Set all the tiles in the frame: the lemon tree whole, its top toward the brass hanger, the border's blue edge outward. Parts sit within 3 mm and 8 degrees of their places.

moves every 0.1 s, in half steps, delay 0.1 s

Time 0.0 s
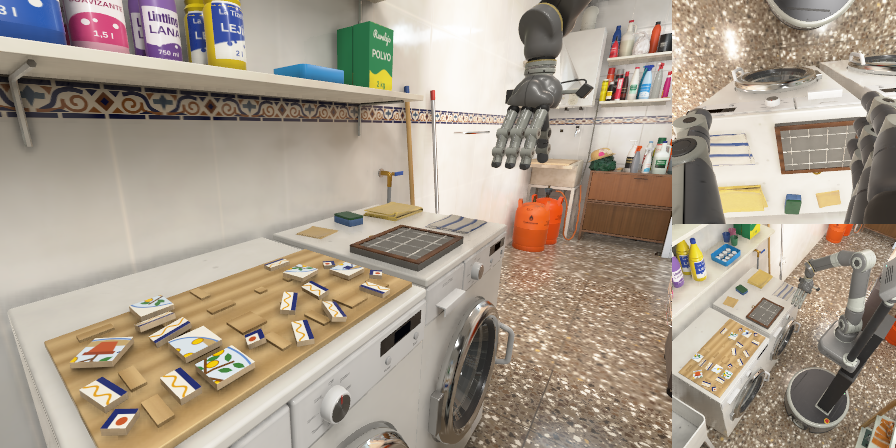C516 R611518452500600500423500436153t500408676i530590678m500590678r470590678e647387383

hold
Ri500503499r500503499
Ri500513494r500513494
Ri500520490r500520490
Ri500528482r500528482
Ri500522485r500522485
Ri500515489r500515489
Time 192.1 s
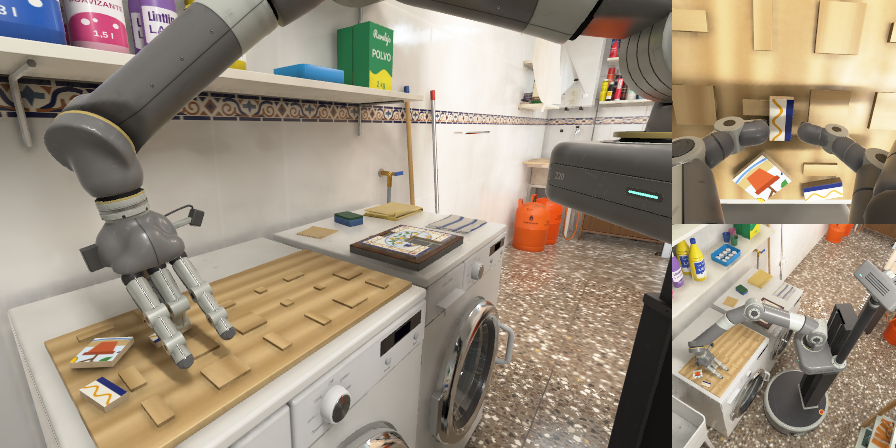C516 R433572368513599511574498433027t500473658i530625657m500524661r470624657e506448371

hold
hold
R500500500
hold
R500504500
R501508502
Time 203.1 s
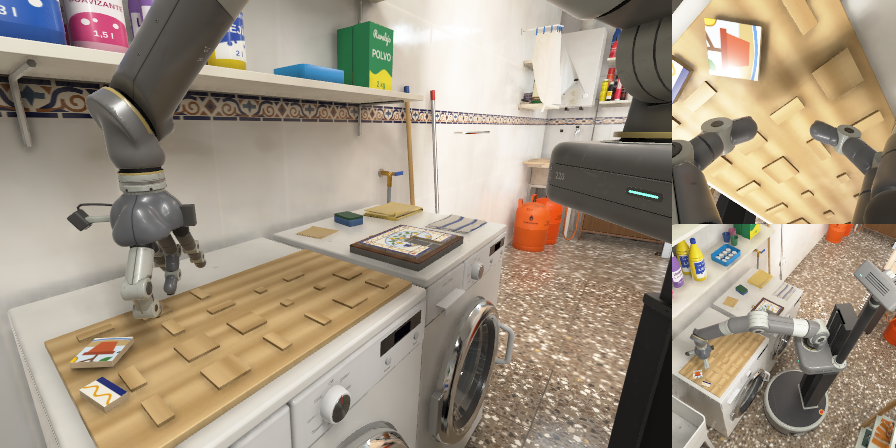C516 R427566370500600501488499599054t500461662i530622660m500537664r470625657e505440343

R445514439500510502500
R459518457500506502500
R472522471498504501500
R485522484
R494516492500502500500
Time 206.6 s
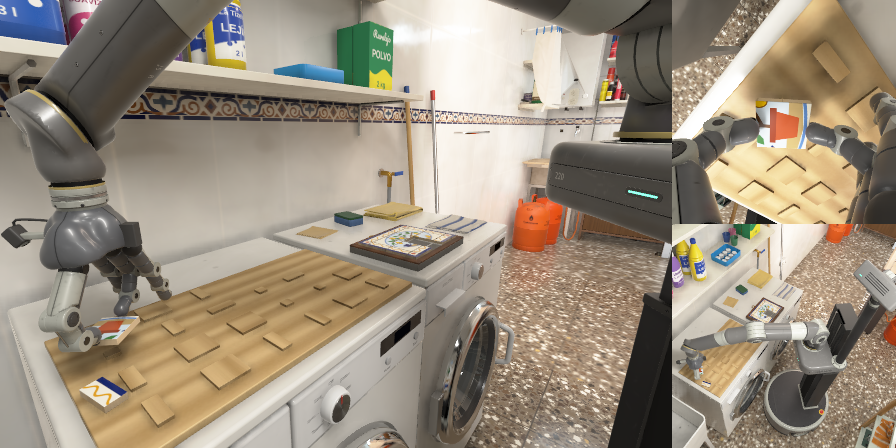C516 R418568359500600501502499600046t500463660i530597675m500532660r470603673e501452336

R582486568500538500500
R594488577498544500500m500490497r500498501
R598490580498546500500
R597492582500546500500
R598494580500546498500
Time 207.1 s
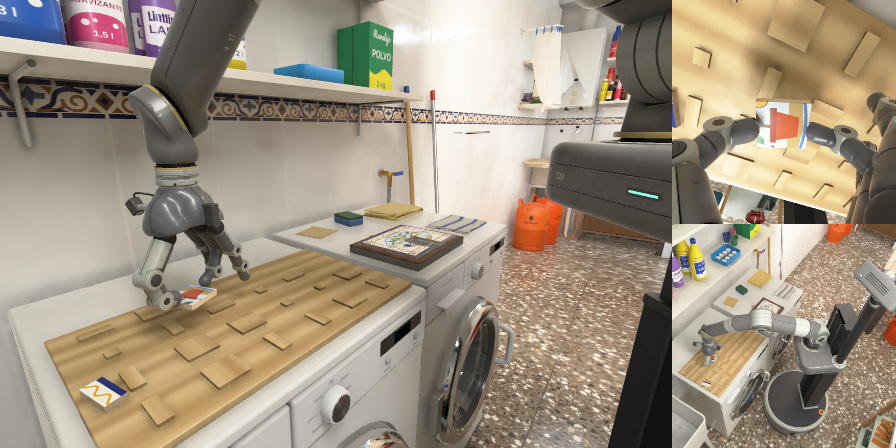C516 R445564381498600500544501590046t500463660i530595676m500532661r470600674e510431341

R598494580500546498500i500500501r500498501
R598494580500546500500
R598496580500546500500
R598496580500546500500
R597496582502546499500
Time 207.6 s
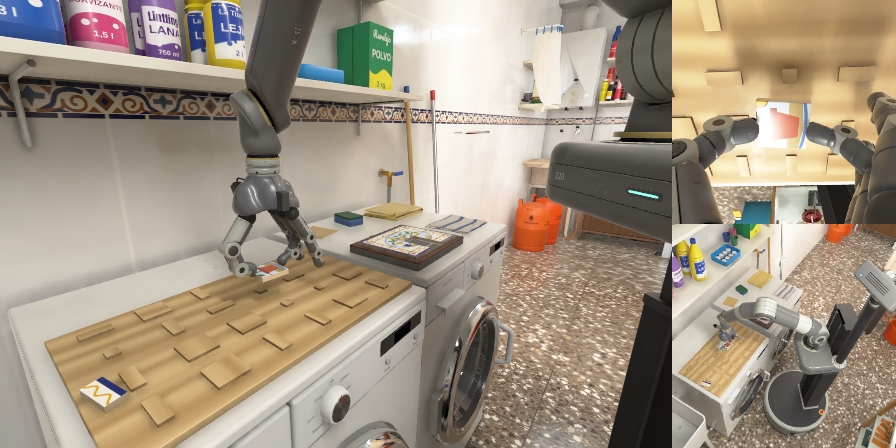C516 R469563401498600500576501565046t500463660i530595677m500532661r470599675e515424348

R598498580500546498500
R598500580500546500500
R598500580502546500500
R600500580502546499500
R598502580500546498500
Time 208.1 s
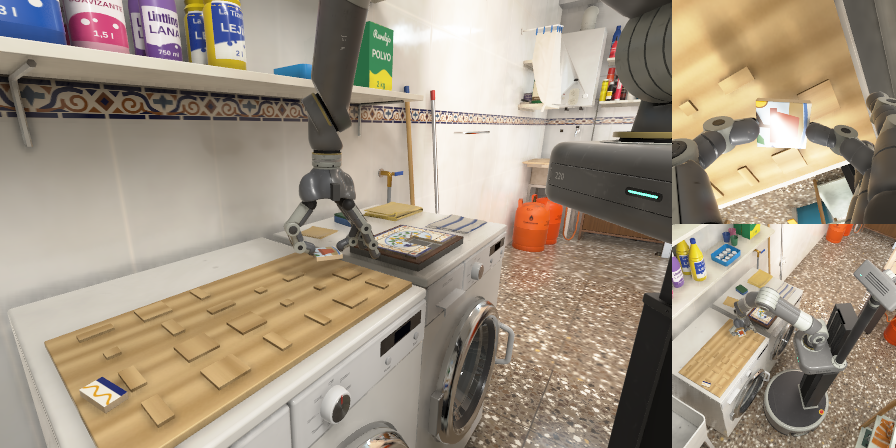C516 R496563423498600502597501526046t500463660i530595677m500532661r470599675e519419359

R598504580500546500500
R597504582502546500500
R598504580502546500500
R598506578502546499500
R596506579502546499500
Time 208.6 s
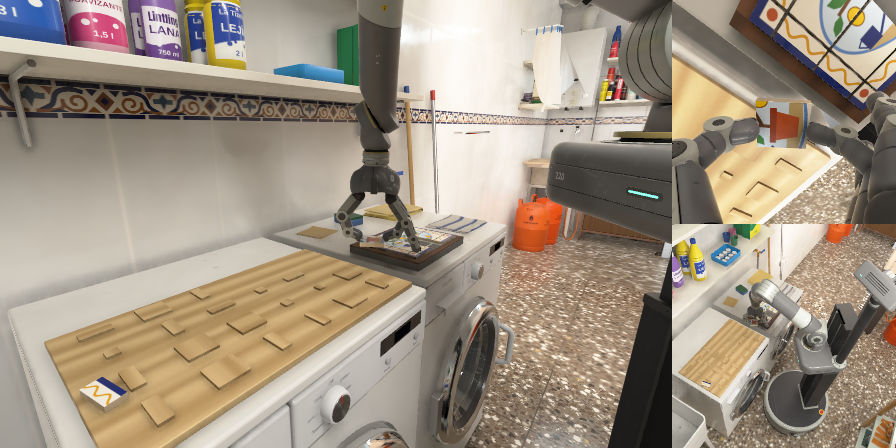C516 R523564446499600503598502481046t500463660i530595677m500532661r470599675e522421375

R598508580502548500500
R596508579502546500500
R586508570502540500500
R570506558502534500500
R552506541502524499500
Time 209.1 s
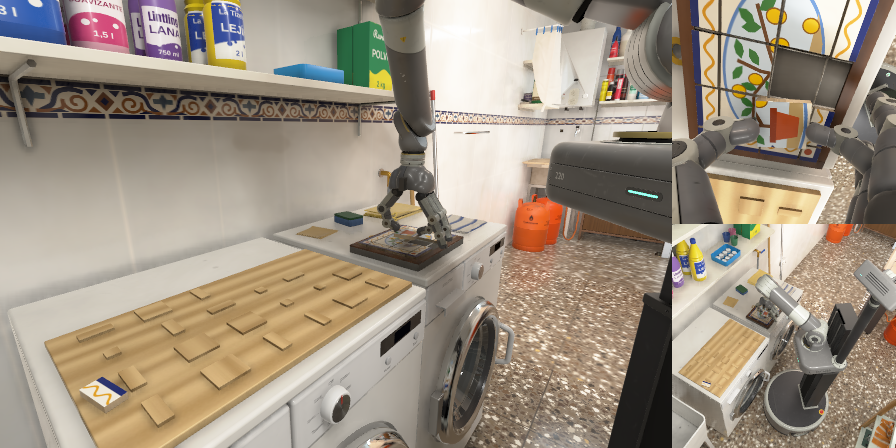C516 R550567468500600504580502440046t500463660i530595677m500532661r470599675e526431396

R535508527502516499500
R519512515
R510516509500504500500
R503516503
R500514500
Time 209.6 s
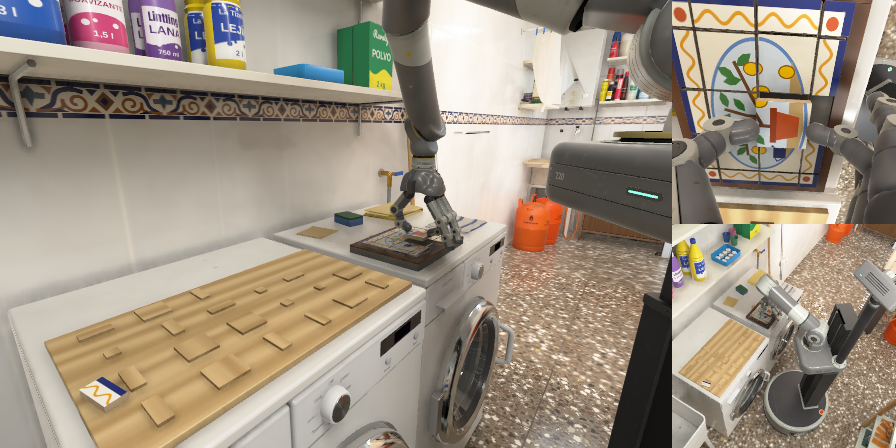C516 R555570472501600504575502433046t500463660i530595677m500532661r470599675e527435401

hold
R500502498
hold
hold
R498502501
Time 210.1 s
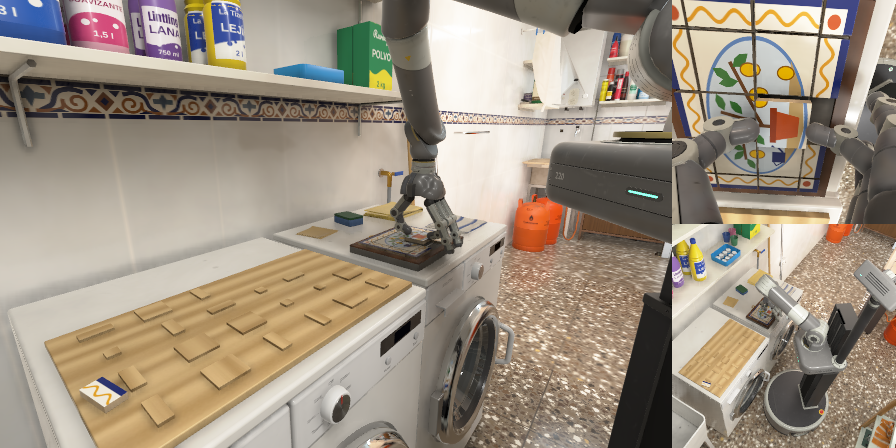C516 R555571472501600505575502434046t500463660i530595677m500532661r470599675e527436401

R498506501498502500500
R500510502
R500512502
R500510498
R500506498
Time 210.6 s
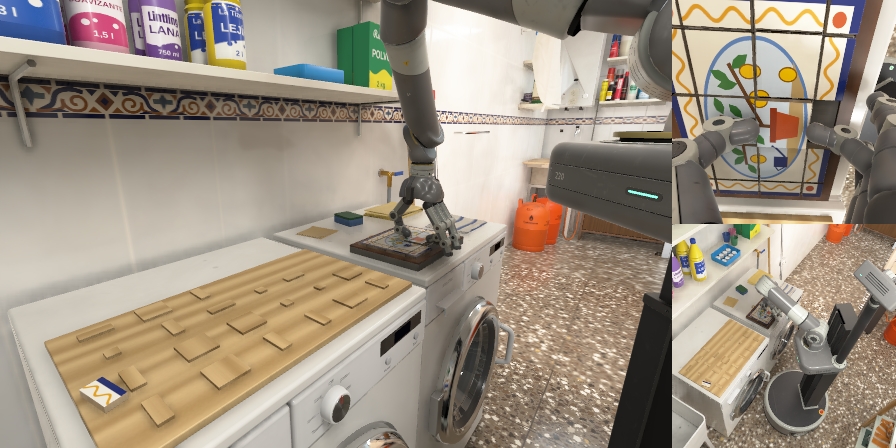C516 R555574472502600504574501433046t500463660i530595677m500532661r470599675e526438402

hold
hold
Rt500505498m500492498
Rt500502499m500497499
Rt500499501m500501500
R500502500t500497504m500502500
